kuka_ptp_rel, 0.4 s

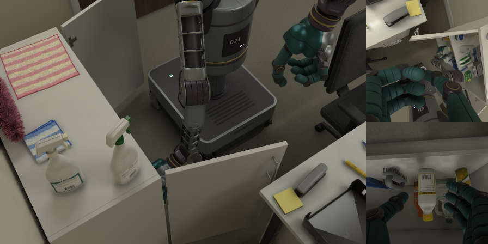R joints 36 110 -22 65 61 -57 -80, 352 -687 234, -2 -84 -55, 100 -4 3, 111, tips 0 -71 232, 37 67 234, 0 68 235, -37 68 234. L joints -30 40 1 84 -2 62 98, 633 -205 1067, -8 -27 -96, -41 -87 28, 0, tips 0 0 232, 37 -17 173, 0 -17 173, -37 -17 173. Torso joints 11. Camera 1177 -953 2057, -48 31 -82, 55 84 -1

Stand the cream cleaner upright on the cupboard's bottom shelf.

R: PTP_REL {A1 -6.56, A2 -2.67, A3 3.60, A4 10.81, A5 1.77, A6 -5.43, A7 4.80}
R: GRIP(110.6)
